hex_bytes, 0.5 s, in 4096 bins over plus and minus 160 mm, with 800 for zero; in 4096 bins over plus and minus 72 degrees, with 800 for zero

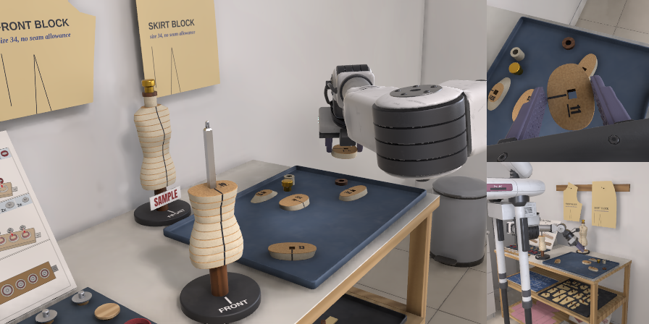R 202 302 1039, 8 71 70, 99 0 -12, 54. Base. Camera 1213, -2 30 95, 100 5 0

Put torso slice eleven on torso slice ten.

8E659B54C9977FC6618AD800800800
